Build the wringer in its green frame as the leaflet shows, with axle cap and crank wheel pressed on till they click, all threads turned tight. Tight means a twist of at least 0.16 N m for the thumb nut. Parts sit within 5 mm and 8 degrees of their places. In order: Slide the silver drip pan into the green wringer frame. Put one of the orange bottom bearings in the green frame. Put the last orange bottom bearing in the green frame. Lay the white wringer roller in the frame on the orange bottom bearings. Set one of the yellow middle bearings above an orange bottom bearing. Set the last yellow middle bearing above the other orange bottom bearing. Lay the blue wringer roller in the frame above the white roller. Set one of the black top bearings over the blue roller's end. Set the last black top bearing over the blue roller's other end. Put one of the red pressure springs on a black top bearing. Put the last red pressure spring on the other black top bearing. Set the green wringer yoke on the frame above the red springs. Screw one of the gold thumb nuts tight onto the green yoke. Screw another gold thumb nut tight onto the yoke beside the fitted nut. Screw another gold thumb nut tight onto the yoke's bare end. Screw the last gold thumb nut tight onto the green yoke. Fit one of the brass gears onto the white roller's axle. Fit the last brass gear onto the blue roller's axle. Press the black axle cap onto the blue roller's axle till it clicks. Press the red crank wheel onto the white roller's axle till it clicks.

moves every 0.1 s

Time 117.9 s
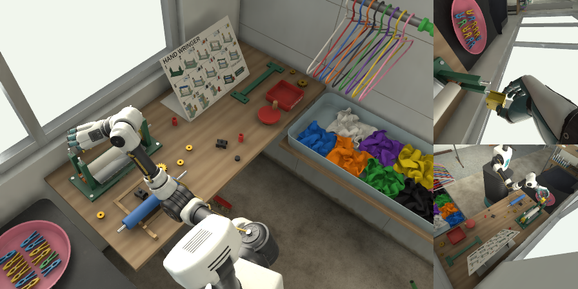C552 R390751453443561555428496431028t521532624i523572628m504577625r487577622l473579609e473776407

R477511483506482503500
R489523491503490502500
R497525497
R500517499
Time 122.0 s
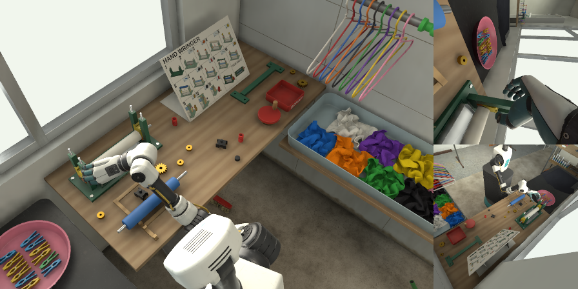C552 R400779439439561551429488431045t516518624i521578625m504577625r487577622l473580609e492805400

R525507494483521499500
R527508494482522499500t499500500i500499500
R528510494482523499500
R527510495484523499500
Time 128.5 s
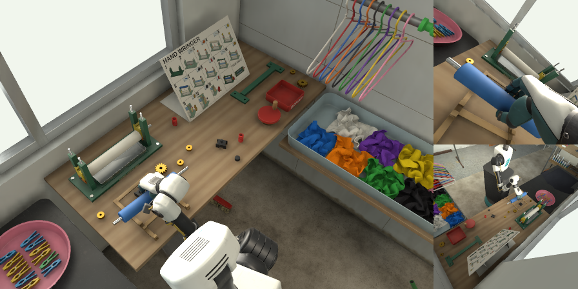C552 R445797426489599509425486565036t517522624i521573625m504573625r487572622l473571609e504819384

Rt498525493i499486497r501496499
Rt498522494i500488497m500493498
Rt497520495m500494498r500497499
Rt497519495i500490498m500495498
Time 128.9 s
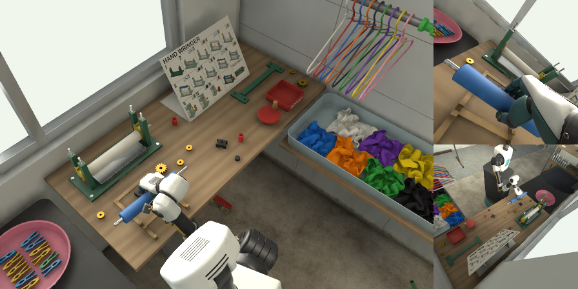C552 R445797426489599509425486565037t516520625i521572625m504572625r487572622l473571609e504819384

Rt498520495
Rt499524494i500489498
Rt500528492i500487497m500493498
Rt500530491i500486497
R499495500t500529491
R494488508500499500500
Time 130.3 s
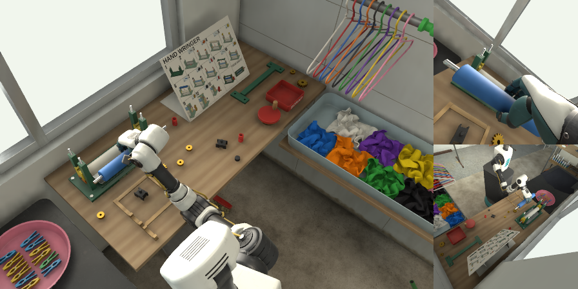C552 R425770456486599509422484561037t515521624i521572625m504573625r487573621l473571609e487791408

R464461536502503499500
R464471532502502498500t499526492
R466480530502501498500
R469492525501500498500
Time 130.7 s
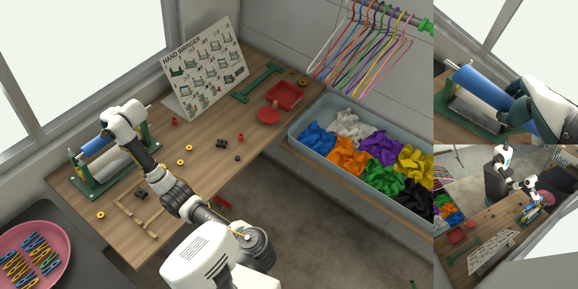C552 R411759470489599510424485563037t515521624i521572625m504573625r487573621l473571609e473770408

R476504518t499528492i500486497m500493499l501499500
R484513510
R493510503501500500500
R498502499t499526492i500487497m500493498l500499500
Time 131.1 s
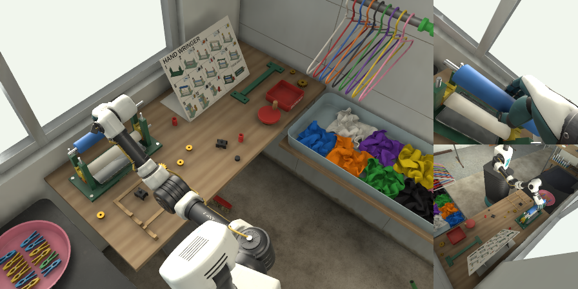C552 R404763476490599510424486563036t515521624i521572625m504573626r487573622l473571609e470764408

hold
Rt499524493i500488497m500494498
hold
hold
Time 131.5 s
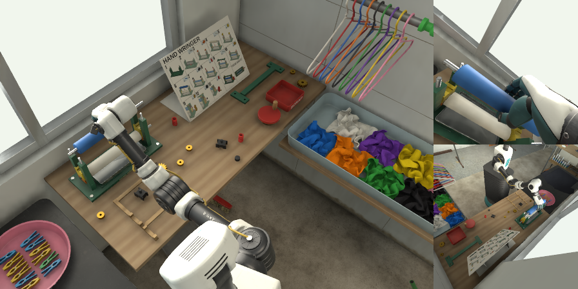C552 R403763476490599510424486563037t515521624i521572625m504573625r487573621l473571609e470764407

Rt499525493
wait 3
R502499498501501500500
R502512499
R501527499
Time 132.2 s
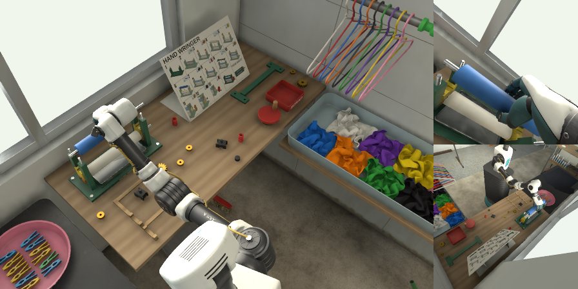C552 R404767476490599511424486564037t515521624i521572625m504573625r487573621l473571609e470766407

R501538499
R501540498
R501532498500500500500
R501522498
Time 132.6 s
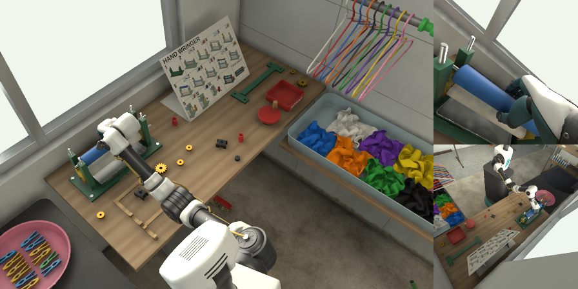C552 R404783476490599511424486564037t515521624i521572625m504573625r487573621l473571609e474778406

R501513498t499526492m501493498
R501509498
R501503498
hold
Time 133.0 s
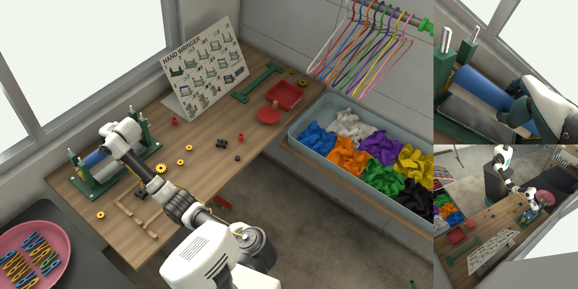C552 R404787476490599511424486564036t515521624i521572625m504573625r487573621l473572609e476781405

hold
Rt499527492i499487497
Rl499499500
hold
R501497499
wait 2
R501499499t499514497i500494499m500496499r500498500l500499500
Rt499500500i500499500m500499500r500499500l500501500
Rt500498500i500502500m500502500r500502500l500502500
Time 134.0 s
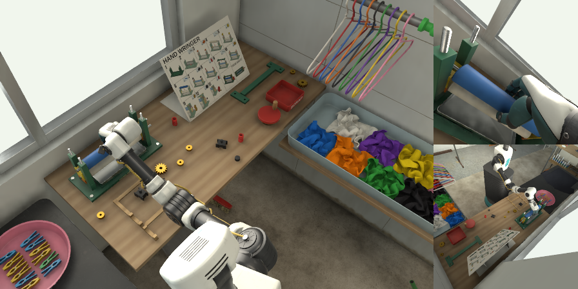C552 R404787476490599511424486563039t515519624i521573625m504573625r487573622l472572610e476781405

Rt500496500i500504500m500504500r500505500l500505500
Rt500490500i500510500m500511500r500511500l500513500
Rm500508500r500508500l500511500
Rt500495500i500505500
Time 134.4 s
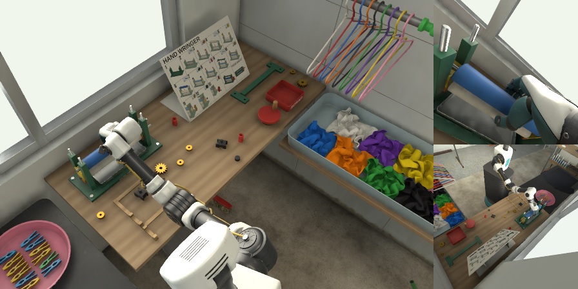C552 R404788476491599511424486564057t515511625i521582625m504582625r487583622l472584610e476781406

hold
Rt500501500
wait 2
R500483498t500505500i500495500m500495500r500495500l500491500
R501469497500499500500
R504461494503493501500t500505500i500495500m500495500r500495500l500497499
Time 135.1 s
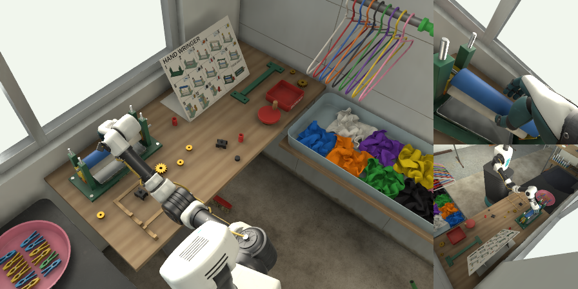C552 R404782476490599511424486563050t515514625i521579625m504579625r487580622l473578610e474778406

R508467490505486502500t500504500i500495500m500495500r500495500l500498499
R512477485508478503500t500504500i500495500m500496500r500495500l500499500
R515490481510474503500t500500499i501500500m500499500
R517501479511473502500t500509498i500495499m500497499
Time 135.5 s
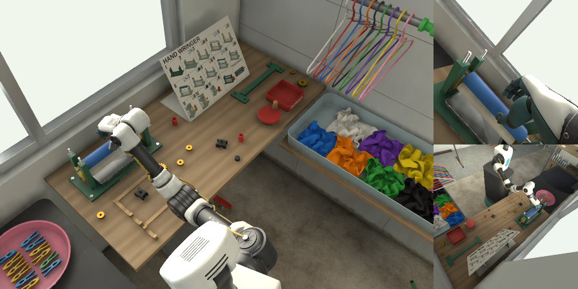C552 R408773471483597518410477538041t515518624i521574625m504574625r487574622l473576609e480781410

R517506477511473502500t500501500i500499500m500499500
R518510476512472501500t501509499i500495499m500497499
R519513475513472501500t500498501i500501500m499500500
R519515475514473500500m500501500
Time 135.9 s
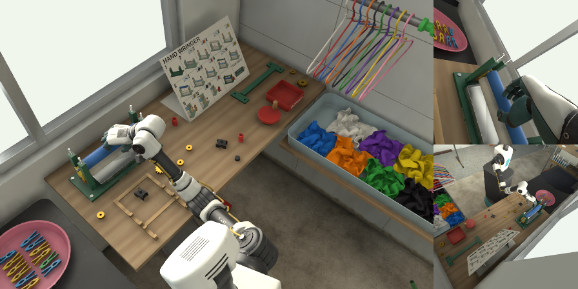C552 R415777462473593527404473497032t516524624i521571625m504572625r487574622l473576609e496791414

R519516475514474500500
R519517474515474500500
R520518474515474501500
R520518475516474501500
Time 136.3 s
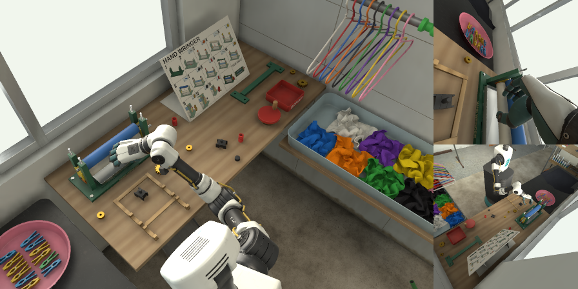C552 R422784453461586534412477458038t515521624i521573625m504574625r487574622l473576609e514796418

R521518475517475501500
R521518475517475501500
R521518475516476501500
R518516477515478501500
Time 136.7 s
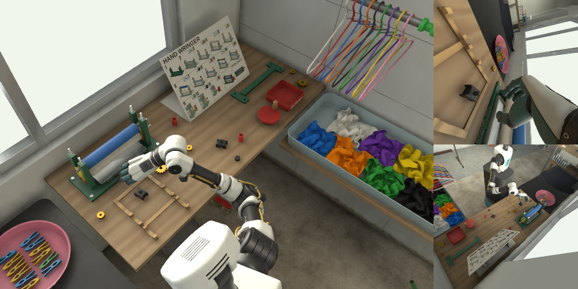C552 R430791443447576538433491426038t515521624i521573625m504574625r487574622l473576609e535794422

R514513481513482501500
R508507489508490501500
R504502495503496500500
hold
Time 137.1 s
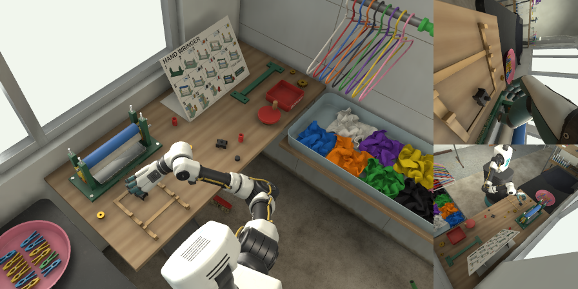C552 R434795438440570538447500415038t515521624i521573625m504574625r487574622l473576609e544790423

R500498499
hold
hold
hold
R500506499
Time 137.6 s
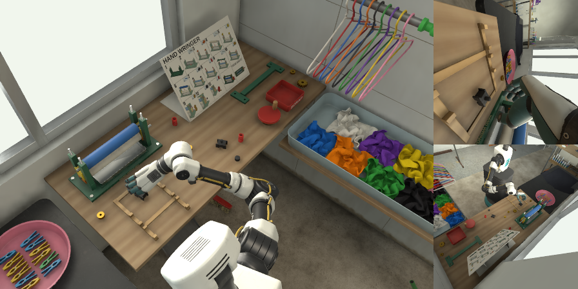C552 R434795438440571538447500415038t515521624i521573625m504574625r487574622l473576609e544790423

R500513499499501501500
R501517499
R501516499
R500513499
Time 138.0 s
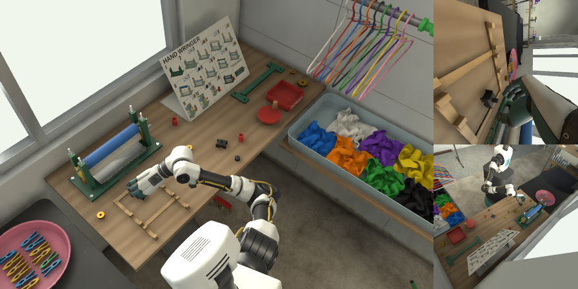C552 R434802439440571538446499416038t515521624i521573625m504574625r487574622l473576609e545792421

R500510499
hold
hold
hold
hold
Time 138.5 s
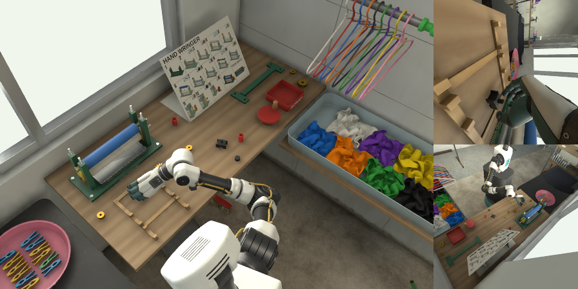C552 R434805439440571538446499416038t515521624i521573625m504574625r487574622l473576609e546794420

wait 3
Rt504509501i501496501
Rt504508501i502493499
Rt503509501i501492499
Rt502511499i500491498
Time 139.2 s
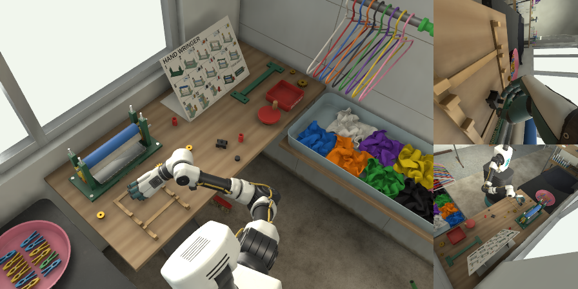C552 R434804439440571538446499416027t519529625i522566624m504574625r487574622l473576609e546794420

Rt501511499i499493498
Rt501507499i499493498
Ri499494499
Rt501505499i500494499
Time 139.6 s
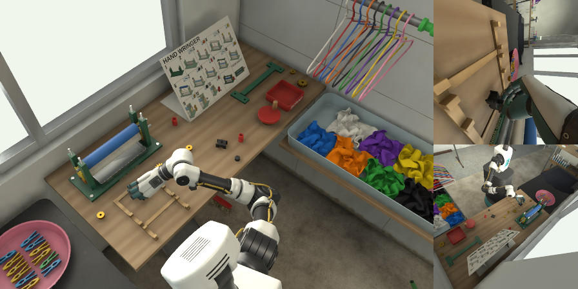C552 R434804439440571538446499416015t520537625i521560623m504574625r487574622l473576609e546794420

Rt502509497
Rt502512497
Rt502512496
Rt502513496
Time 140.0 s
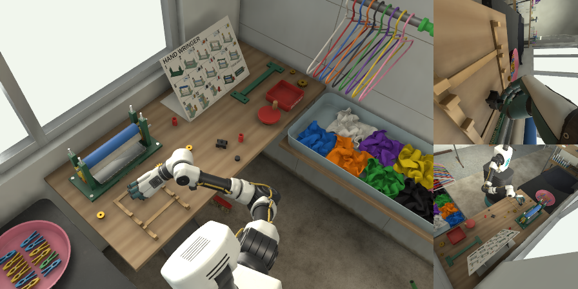C552 R434804439440571538446499416013t520539625i522560624m504574625r487574622l473576609e546794420

Rt502511496
hold
hold
R500500499
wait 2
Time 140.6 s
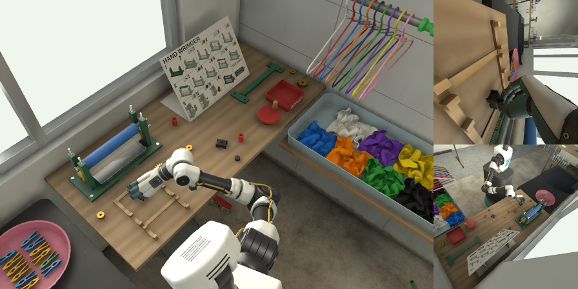C552 R434804439440571538446499416013t520540624i522561624m504574625r487574622l473576609e545794420

R500491499
R500481499
R500473499
R500472498
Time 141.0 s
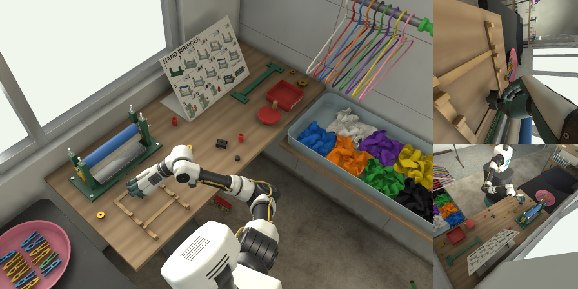C552 R434799439440571538446499416013t521540624i522562624m504574625r487574622l473576609e545791422

R500480498
hold
R500498499
hold
hold
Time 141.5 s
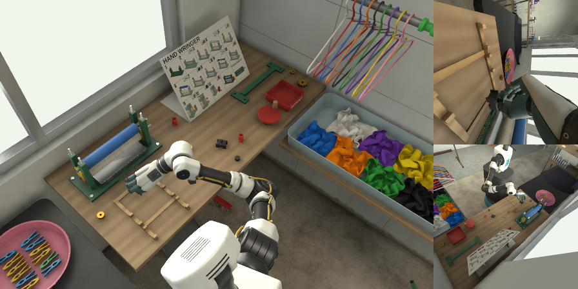C552 R433794439440571538446499416013t521540624i522562624m504574625r487574622l473576609e544789424

hold
hold
R492489502500500501500
R483478506500500502500
R473466510500501503500
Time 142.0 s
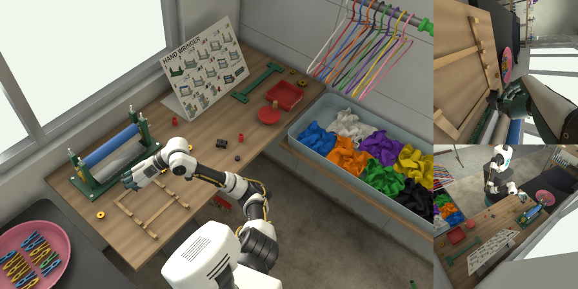C552 R429789441439570537446498416013t521540624i522562624m504574625r487574622l473576609e537792423

R467458512499502503500
R464454513499501503500
R463454513500501503500
R462454512500501503500
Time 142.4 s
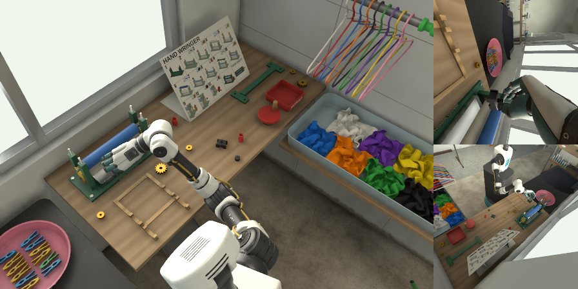C552 R414771447437568537445494417013t521540624i522562624m504574625r487574622l473576609e509792420

R461453512
R460455511500501501500
R458458510500502501500
R455466506499501500500
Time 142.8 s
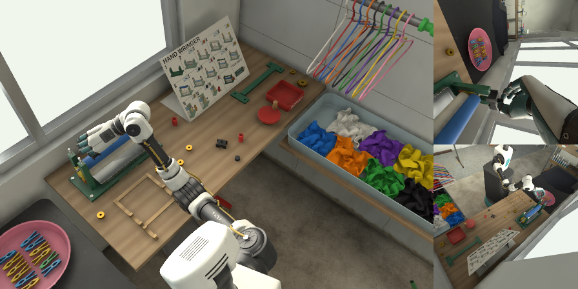C552 R396754451436567537444493417012t521540624i522562624m504574625r487574622l473576609e483776414

R452476502499501498500
R461496498500500497500
R473514496501500498500
R488526498
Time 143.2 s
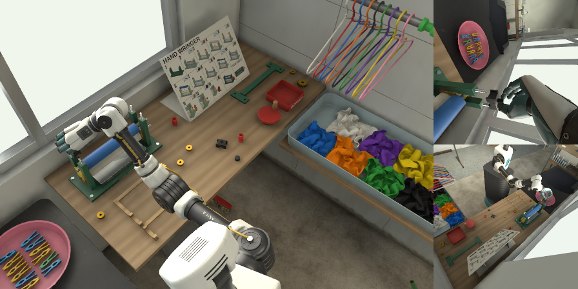C552 R381755451439570536444494417012t521540624i522562624m504574625r487574622l473576609e470762408

R497527499500501500500
R501517499
hold
hold
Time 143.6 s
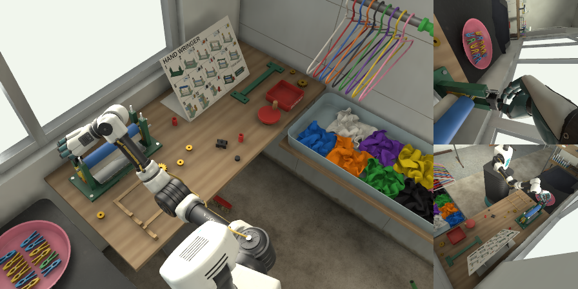C552 R381761451439570536444494417012t521540624i522562624m504574625r487574622l473576609e470767407

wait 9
R501497498
hold
hold
hold
hold
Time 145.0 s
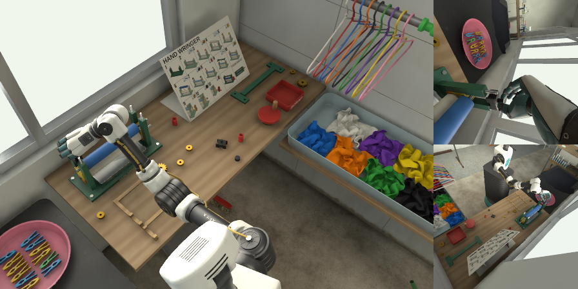C552 R381761451439570537444494418012t521540624i522562624m504574625r487574622l473576609e470767407

R501499498
R501502498
R501507499
R501514499
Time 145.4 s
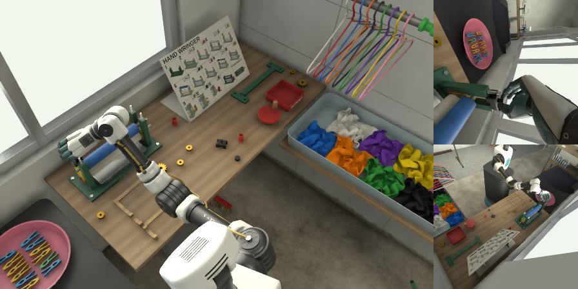C552 R381764451439570537444494417012t521540624i522562624m504574625r487574622l473576609e471768407

R501520499
R501524498
R501525498
R501519498
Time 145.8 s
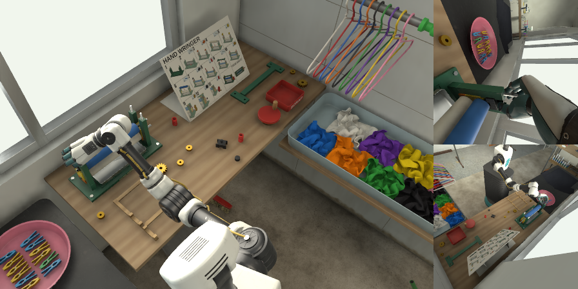C552 R381774451439570537444494418012t521540624i522562624m504574625r487574622l473576609e473775406

R501512499
R500505499
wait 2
R501498498
hold
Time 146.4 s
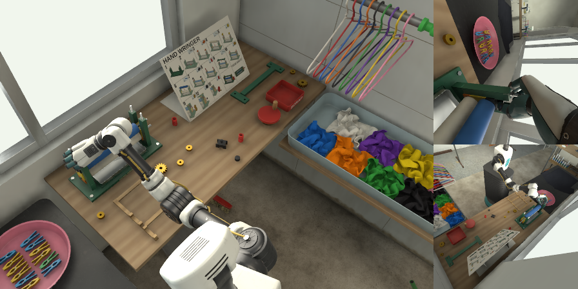C552 R381776451439570537444494418012t521540624i522562624m504574625r487574622l473576609e474777406

hold
hold
Rt499499500i500496499
Rt499500500i500499500
Rt500498500i500502500m500502500r500502500l500502500
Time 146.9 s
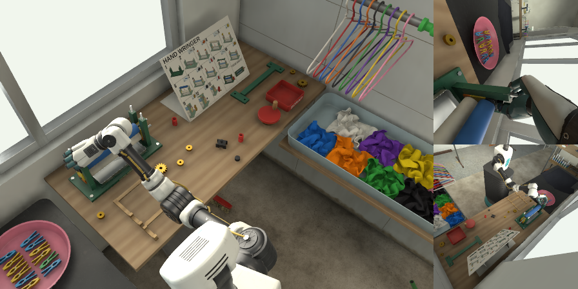C552 R381776451439570536444494418015t520538625i522562624m504574625r487574622l473576609e474777406

Rt501497500i500505500m500505500r500505500l500505500
Rt499484500i500511500m500510500r500509500l500507500
Rt497483500i499510501m500505500r500505500
Rt496487500i499505501m500499500r500499500l500500499
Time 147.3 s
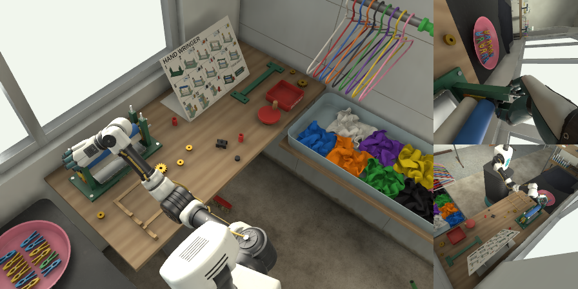C552 R381777451439570537444494418038t519524625i522573625m504581625r487581622l473583609e474777406

Rt496494500m500493501r500493500l500496500
R505492496i499500500m500493500l500494500
R514483490l500495500
R519474487498502500500t499500500
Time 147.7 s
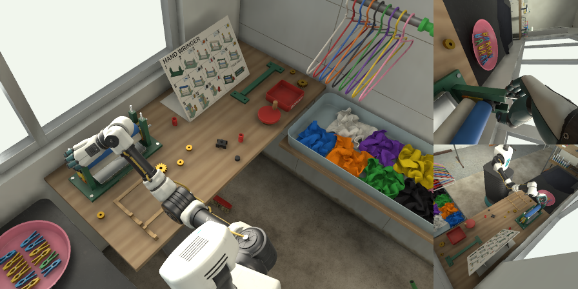C552 R385773449439570537444494418038t516520625i521573625m504574625r487574622l473576609e475778406

R519470486495505501500
R515471488493509501500
R512476492492511501500
R512481497490514501500
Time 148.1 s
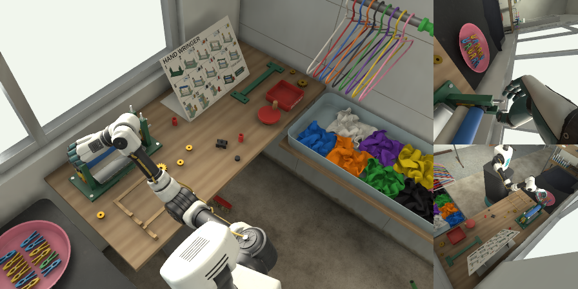C552 R391762445443573537434485427038t515520625i521573625m504574625r487574622l473576609e477780407

R516484502488518500500
R522490507487522500500
R528495512487524499500
R534502516486526498500
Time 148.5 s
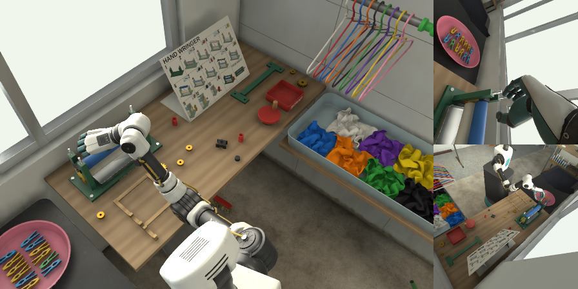C552 R401760449455581539414474455038t515520625i521573625m504574625r487574622l473576609e481784408

R538506519487528496500
R539511521488528495500
R541512522490528494500
R542512523491528493500
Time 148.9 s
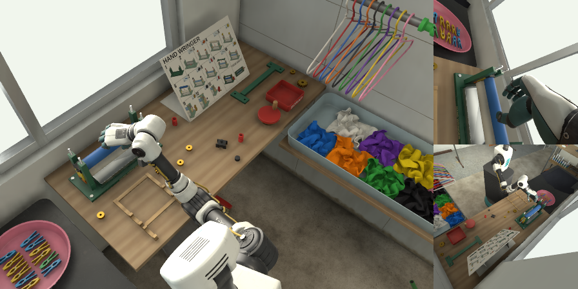C552 R418765459477589538403476496038t515520625i521573625m504574625r487574622l473576609e489788412

R543512522492529492500
R543513523492530492500
R543513523494529492500
R544513522496529492500
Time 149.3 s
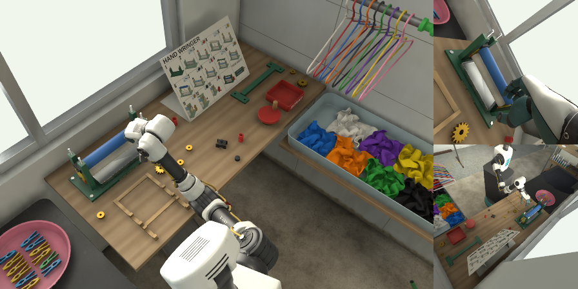C552 R437771469502594533408488538038t515520625i521573625m504574625r487574622l473576609e496790415

R545514522497530492500
R545515522498530492500
R546515523499529491500
R547516523500529491500
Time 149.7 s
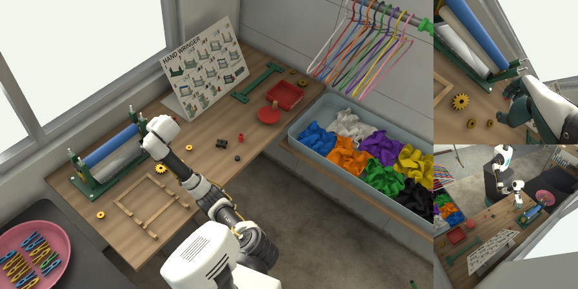C552 R457778478525594525432499573038t515520625i521573625m504574625r487574622l473576609e502791417

R547515522501529490500
R547516522502529489500
R548516522503528488500
R549517521503528488500
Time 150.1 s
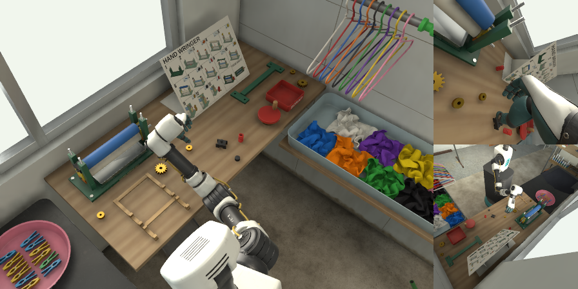C552 R477785488546588513467504594038t515520625i521573625m504574625r487574622l473576609e507792419

R550517521503528487500
R551516520503527486500
R553516518503527485500
R550515514502524486500
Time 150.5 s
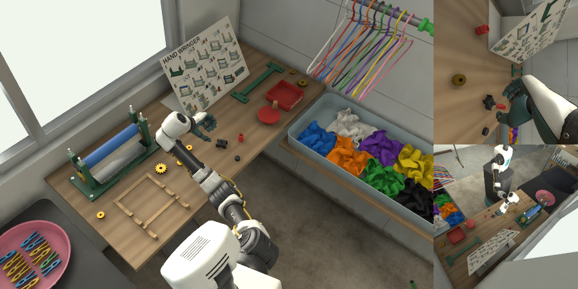C552 R499792495563577494507503600038t515520625i521573625m504574625r487574622l473576609e512791421

R544512511502521488500
R530507506501514492500
R514502502
R503499499
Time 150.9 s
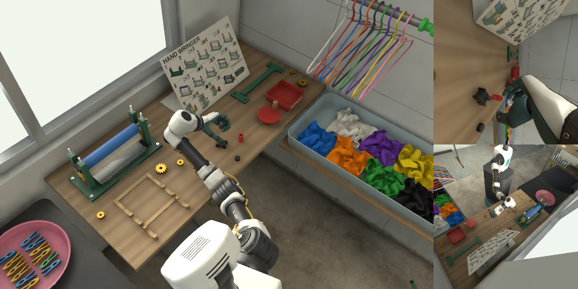C552 R509795498568571483523500597038t515520625i521573625m504574625r487574622l473576609e514789423

hold
hold
hold
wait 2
R500510499500500499500
